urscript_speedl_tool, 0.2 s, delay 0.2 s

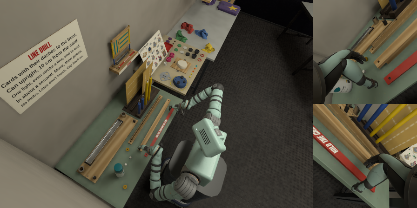R 307 1430 853, 0 100 0, -88 0 47, 66, tips 13 0 105, 17 78 105, 4 78 106. L 42 1366 436, -2 100 0, 88 1 -47, 66, tips 12 0 104, 18 -79 106, 4 -79 105. Base. Camera 1481, 8 84 54, 100 -10 0

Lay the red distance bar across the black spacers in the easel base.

speedl(in_tool([0.000, 0.000, 0.000, 0.00, 0.00, 0.00]), a=5) # right
rq_move(47) # right
set_thumb([0.000, 0.000, 0.000]) # right
set_index([0.000, 0.000, 0.000]) # right
set_middle([0.000, 0.000, 0.000]) # right
speedl(in_tool([0.023, 0.041, 0.118, -0.02, -0.02, 0.04]), a=5) # left
rq_move(47) # left
set_thumb([0.000, 0.000, 0.000]) # left
set_index([0.000, 0.000, 0.000]) # left
set_middle([0.000, 0.000, 0.000]) # left
set_base([0.000, 0.000, 0.00])
